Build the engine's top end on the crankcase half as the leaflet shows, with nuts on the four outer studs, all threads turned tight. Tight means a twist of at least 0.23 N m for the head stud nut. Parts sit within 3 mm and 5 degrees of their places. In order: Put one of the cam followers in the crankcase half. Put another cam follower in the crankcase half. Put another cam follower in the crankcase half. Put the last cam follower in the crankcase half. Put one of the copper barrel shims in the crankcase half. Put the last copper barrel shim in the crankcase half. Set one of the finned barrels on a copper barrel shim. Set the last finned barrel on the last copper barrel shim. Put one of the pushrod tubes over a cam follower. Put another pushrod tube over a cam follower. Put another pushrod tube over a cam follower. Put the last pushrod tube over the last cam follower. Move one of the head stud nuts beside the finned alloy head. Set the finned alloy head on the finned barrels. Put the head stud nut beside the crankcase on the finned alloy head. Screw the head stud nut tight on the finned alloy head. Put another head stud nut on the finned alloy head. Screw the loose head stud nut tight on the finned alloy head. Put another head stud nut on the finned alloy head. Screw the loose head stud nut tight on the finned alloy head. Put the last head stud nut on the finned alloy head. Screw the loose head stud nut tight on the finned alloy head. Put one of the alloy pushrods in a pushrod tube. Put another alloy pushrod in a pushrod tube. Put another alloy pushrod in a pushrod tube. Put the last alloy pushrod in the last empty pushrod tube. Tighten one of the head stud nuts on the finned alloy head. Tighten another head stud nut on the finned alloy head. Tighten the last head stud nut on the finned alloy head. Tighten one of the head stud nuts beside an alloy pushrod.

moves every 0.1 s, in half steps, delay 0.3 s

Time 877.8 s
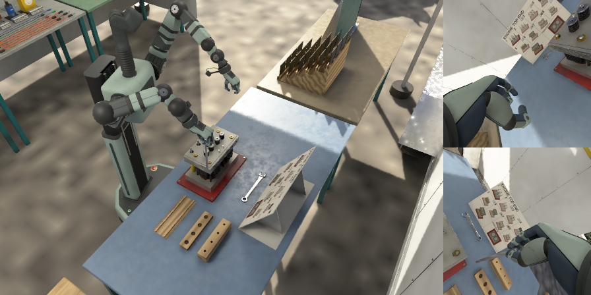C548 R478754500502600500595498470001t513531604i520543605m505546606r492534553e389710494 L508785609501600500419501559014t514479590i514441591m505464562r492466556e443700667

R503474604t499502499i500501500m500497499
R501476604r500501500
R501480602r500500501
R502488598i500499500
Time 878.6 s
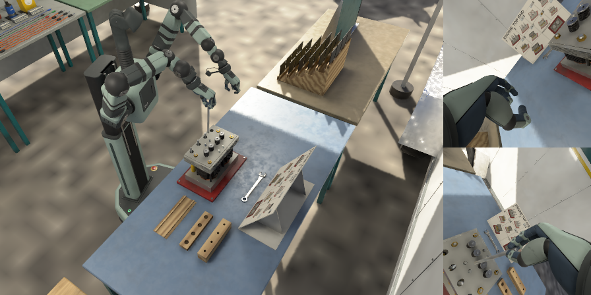C548 R480746544502600499595498469002t513530604i520543605m506546606r492535551e398697519 L508785610501600500419501559014t514479590i514441591m505464562r492466556e443700667

R498536548
R498538534t499503499
R498534524t499502500i500501501m499497499
R497528516
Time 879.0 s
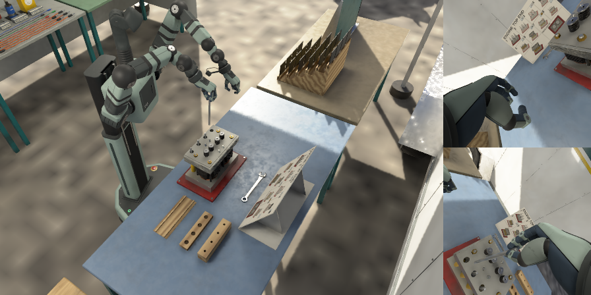C548 R481752559501600500595499470001t513530604i520543605m506546606r492535551e404697527 L508785610501600499419501559014t514479590i514441591m505464562r492466556e443700667

R497522508r500499501
R496514501t500502499i500499499
R496508499r500499502
Rm500498499
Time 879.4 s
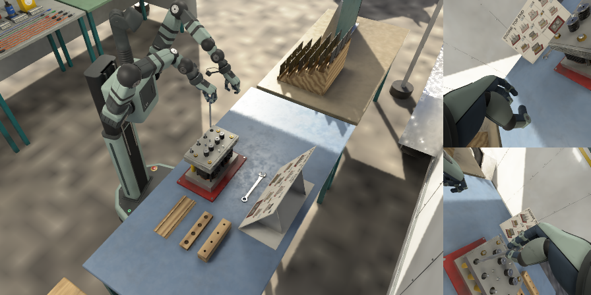C548 R481759563501600500595499470003t513529605i520544606m505545606r492535551e407698528 L508785610501600499419501559014t514479590i514441591m505464562r492466556e443700667

Rt500501500i500501500
Rt499502500r500500501
Rt499503499i499500500
Ri500499500
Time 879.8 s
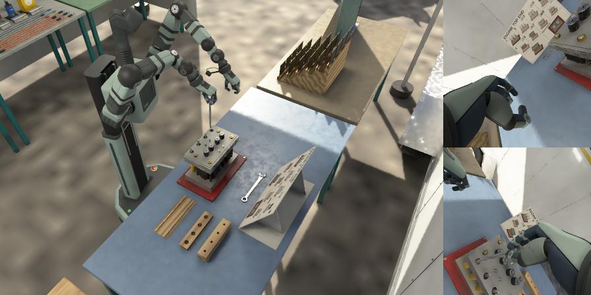C548 R481760563501600500595499470003t513529604i520543605m505545606r492534553e407698528 L508785610501600499419501559014t514479590i514441591m505464562r492466556e443700667

Rt500502499
R496500497
R497500493
Rt499503500
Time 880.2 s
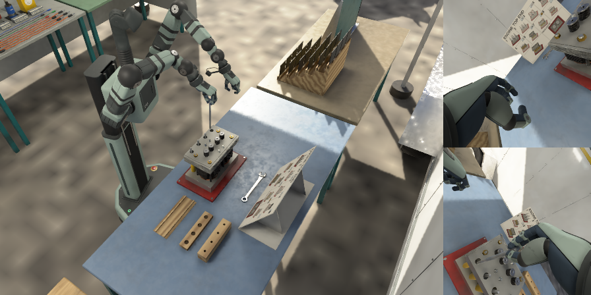C548 R481760563501600500595499470002t513529604i520543605m505545606r492534554e407698528 L508785610501600499419501559014t514479590i514441591m505464562r492466556e443700667

Rr500500499
hold
hold
Rt500502499
